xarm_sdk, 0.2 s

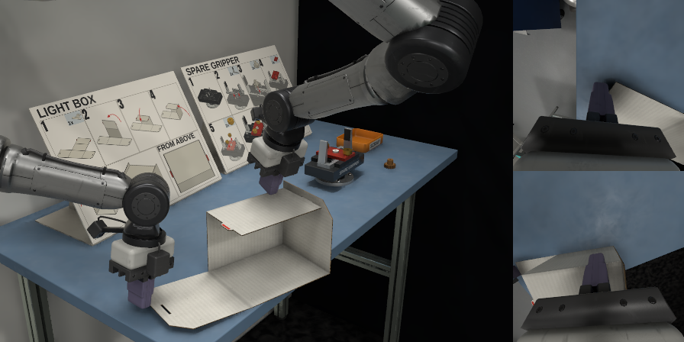R 364 -189 144, 15 31 -94, 90 -43 0, 0. L 86 -89 23, -18 4 -98, 97 -19 -18, 0. Base. Camera -536 -646 584, 81 44 -38, 47 -88 0
right.set_servo_cartesian([364.4, -188.7, 144.1, 179.8, -20.1, 64.7])
right.set_gripper_position(0)
left.set_servo_cartesian([85.6, -88.8, 23.0, -169.4, -0.4, 79.0])
left.set_gripper_position(0)
base.move(0.0, 0.0, 0.0)

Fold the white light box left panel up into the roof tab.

right.set_servo_cartesian([362.9, -188.8, 136.4, 180.0, -20.1, 64.6])
left.set_servo_cartesian([89.8, -88.4, 31.3, -169.5, 5.8, 78.4])
base.move(-0.1, -0.1, 0.0)
